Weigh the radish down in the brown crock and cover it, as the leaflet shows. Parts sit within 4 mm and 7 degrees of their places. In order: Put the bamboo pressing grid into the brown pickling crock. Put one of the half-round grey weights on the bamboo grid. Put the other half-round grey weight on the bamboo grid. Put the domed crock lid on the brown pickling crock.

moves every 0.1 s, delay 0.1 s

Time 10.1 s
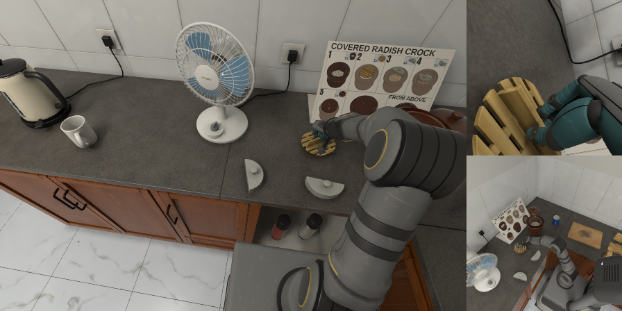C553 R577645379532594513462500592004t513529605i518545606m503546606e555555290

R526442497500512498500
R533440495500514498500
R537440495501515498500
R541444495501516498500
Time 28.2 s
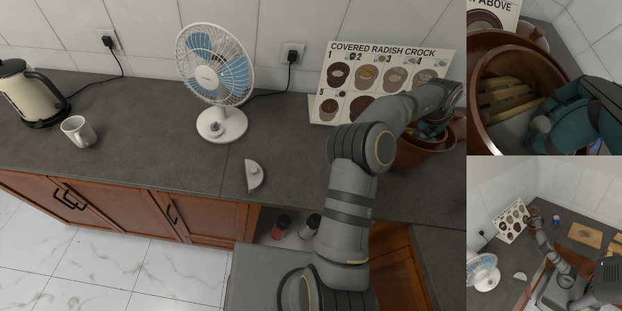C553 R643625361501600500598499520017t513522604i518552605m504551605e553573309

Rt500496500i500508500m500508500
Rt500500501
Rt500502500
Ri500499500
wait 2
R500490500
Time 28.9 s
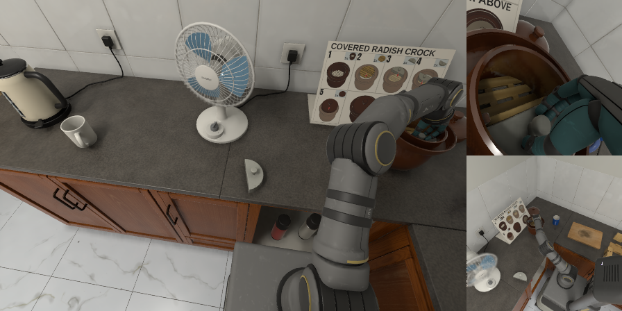C553 R643625361501600500598499520029t513519604i518560605m504560605e553573309

R500481500
R501481500e505491492
Re509488489
Re511486486
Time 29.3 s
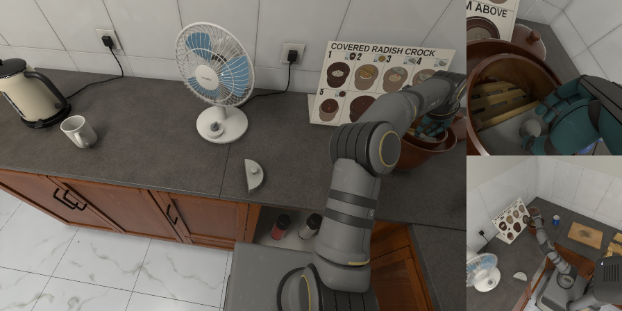C553 R643620361501600499598499520029t513519604i518560605m504560605e554571308

Re512486485
Re512488485
R496496500500499500500t500496500i500505500m500504500e510487484
R486486499499496499500t500493500i500507500m500506500e499482483
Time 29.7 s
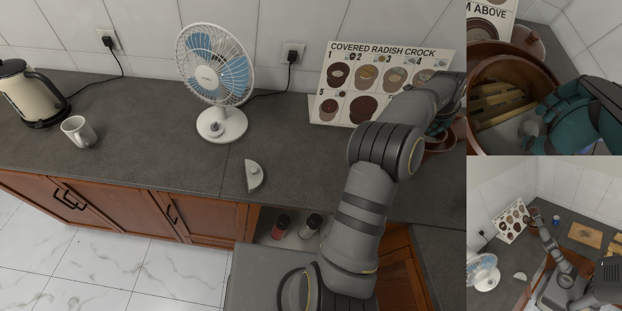C553 R643620361501600499598499520029t513519604i518560605m504560605e558567303

R471478497497492499500
R453481495495487498500m500503500
R440490494493483497500
R433498493492482497500
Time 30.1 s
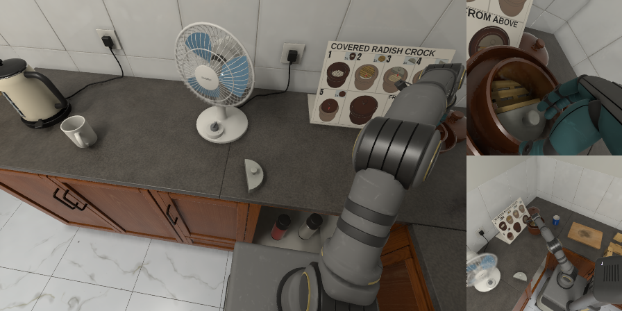C553 R633614360503600496595498530041t513512604i518566605m503566605e555559296

R431500493492481497500
R430500492492481497500
R430500492492481496500
R430501492492481496500
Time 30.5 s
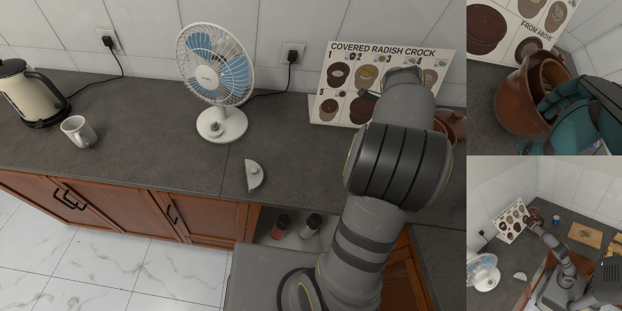C553 R609613358510599489586497551042t513512604i518567605m503566605e543550285

R430501493492482495500
R431501492493482495500
R430500492493482494500
R430501492493481494500
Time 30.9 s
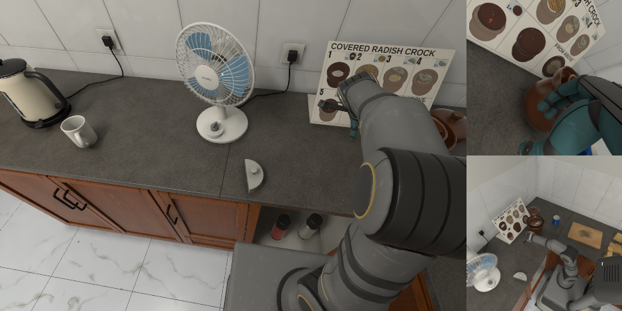C553 R585614355519597484572497569042t513512604i518567605m503566605e540545272

R430503492494481494500
R431507492494481494500
R431510492495481494500
R432514492495481493500
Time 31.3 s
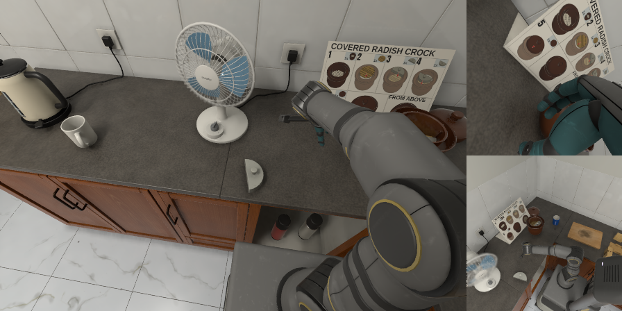C553 R561615352531594483554497584042t513512604i518567605m503566605e541543264

R433518492495481493500
R434522492495481492500
R436526492496481492500
R437529492497481493500
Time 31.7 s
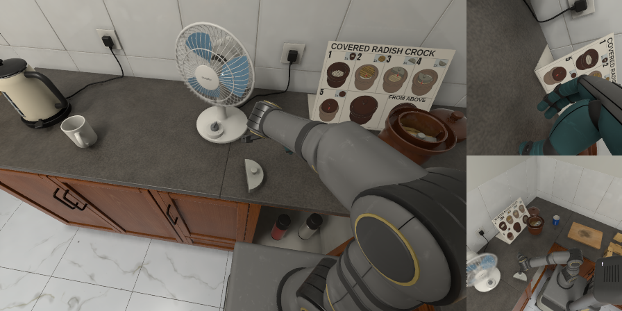C553 R538621350543589486534498594042t513512604i518567605m503566605e538544264

R439531492497481493500
R442532493498481493500
R447531493498483493500
R458525494499486495500
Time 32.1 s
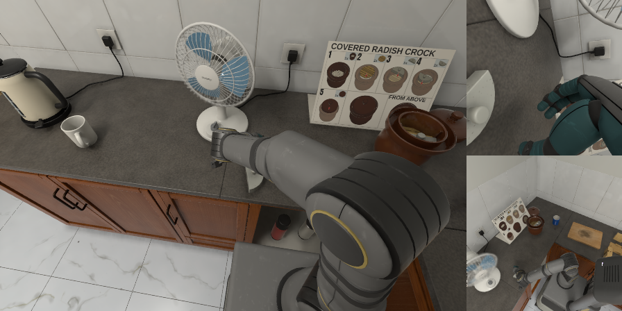C553 R518632347554584495511499599042t513512604i518567605m503566605e529545269

R471518496499491497500
R485509498499495499500
hold
hold
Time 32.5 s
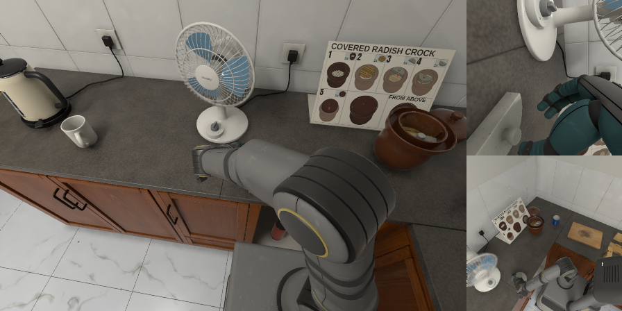C553 R508638346557582499501500600042t513512604i518567605m503566605e522548272

R501500500500500500500
hold
hold
R505506501t500503500i500497500m500497500
R510513501t500505500m500498500
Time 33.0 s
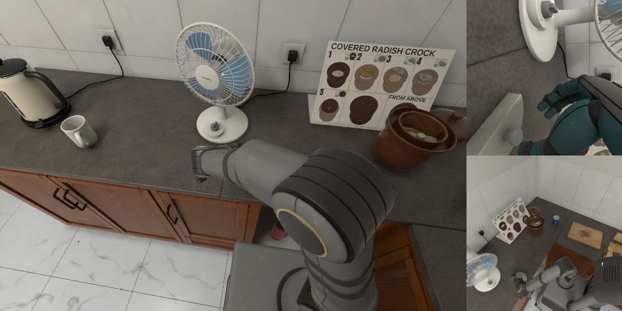C553 R507638346557582500501500600042t513512604i518567605m503566605e522548273

R515520500t500503500i500498500m500498500
R516523500t500501500
R516522499t500505499i500496499m500497499
R513518500t500501500i500498500m500497500
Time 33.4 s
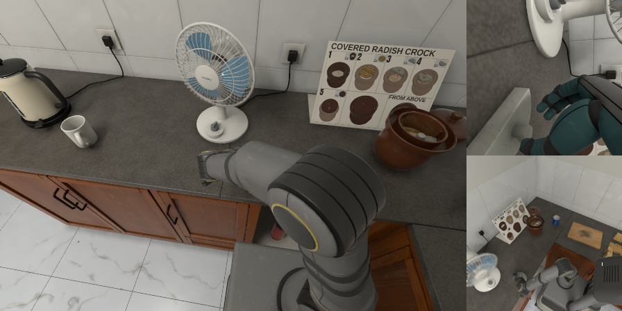C553 R511643346558582499501500600036t513516604i518564605m504564605e520549274

R509511500t500502500m500499500
Rt500507499i500496499m500498499
Rt500500501i500499500m500499500
Rt500504500i500496500m500497500
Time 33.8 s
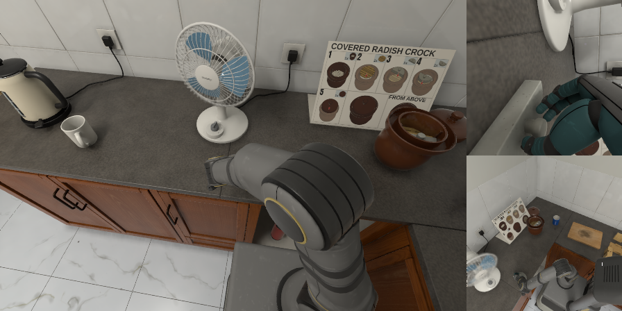C553 R514648346558582500501500600030t513519604i518561605m504561605e519550276

Rt501508499i500494500m500496500
Rt501513497i499491499m500494499
Rt501510497
R501500501t500504499i500498500
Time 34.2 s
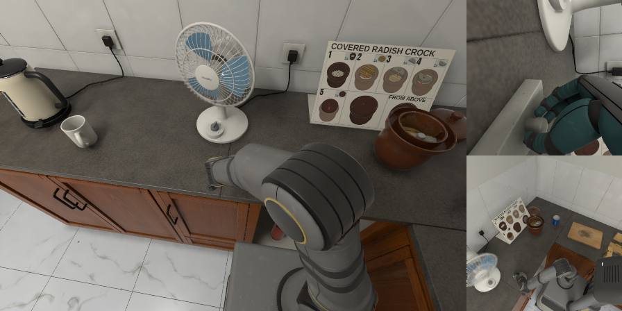C553 R515648346557582499501500600018t514525604i518555605m504557605e519550276

Rm500498500
Rt500504499i500497499
Rt500506499i500496499m500498500
hold
Rt500508498i500495499m500497499
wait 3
R502500501
hold
hold
R502491500
R502482500
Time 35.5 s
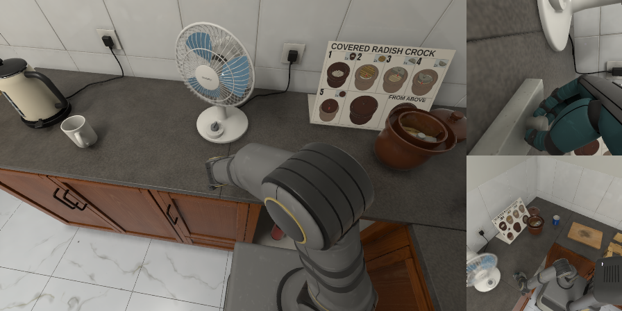C553 R515648346557582500501500600015t514526604i518553605m503554605e519550276

R501469500t500509498i500495499m500497500
R500461500t500510497i500493498m500496499
R500462501t500511497m500495499
R500469501t500512496i499492497m500495498
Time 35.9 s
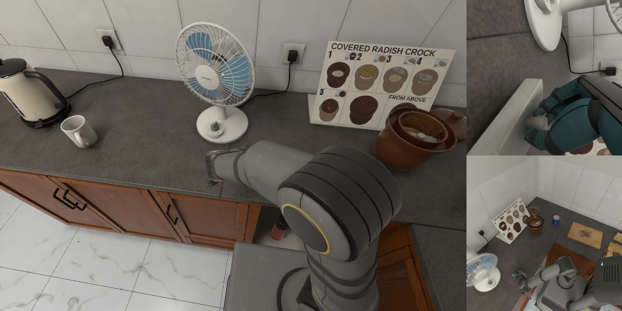C553 R515640346557582500501500600015t514527604i518553605m503555605e524547272

R501481501t500513496i499491497m500494498
R501490500
hold
hold
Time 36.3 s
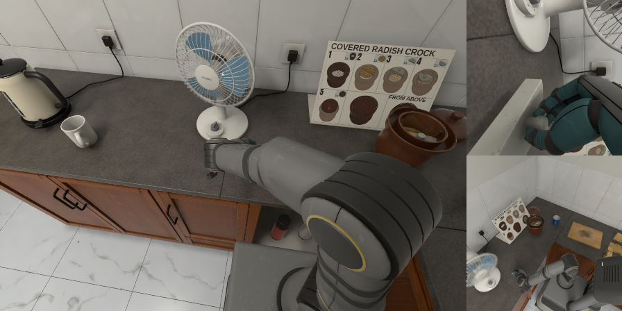C553 R515632346557582499501500600014t514527604i518553605m503554605e528546269

hold
B503497500
B510487499
B520474498
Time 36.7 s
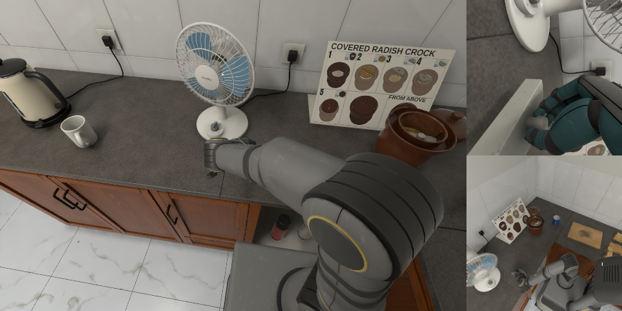C553 R515632346558582500501500600014t514527604i518553605m503554605e528546269

B529464498
B532460498
B530462498
B524471498
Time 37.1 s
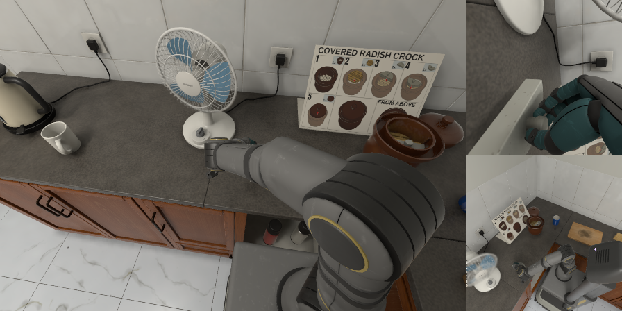C553 R515632346557582499501500600014t514527604i518553605m503554605e528546269

B514483499
hold
hold
hold
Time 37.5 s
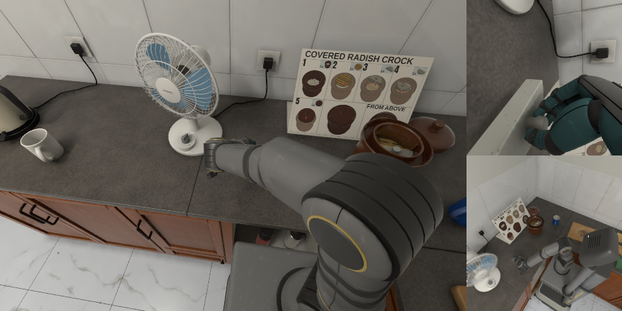C553 R515632346557582499501500600014t514527604i518553605m503554605e527546268

hold
R502499502
R507498507
R515497516
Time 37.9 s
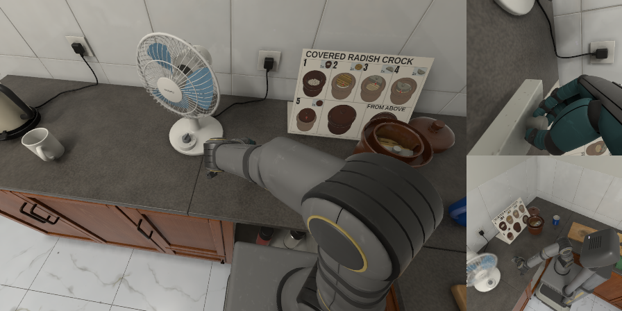C553 R515632346557582499501500600014t514527604i518552605m503554605e528546269

R526495529
R535493539
R541492546
R544492549
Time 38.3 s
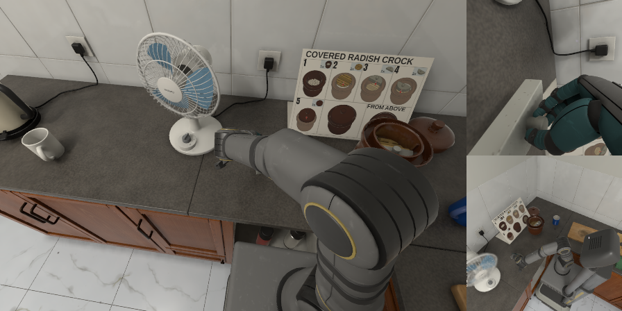C553 R522631354558582499501500600014t514527604i518552605m503554605e528546271

R546491551
R546490552501498500500
R546487551501495500500
R545483549501492500500
